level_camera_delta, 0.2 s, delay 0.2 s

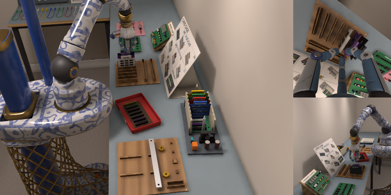R -133 870 1512, -1 100 -1, -9 1 100, 20, tips 0 -18 146, 16 9 147, -16 9 147. Base. Camera 1003, -2 63 78, 100 3 0

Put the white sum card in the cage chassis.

R498510502501500500501t500500500i500500500m500500500
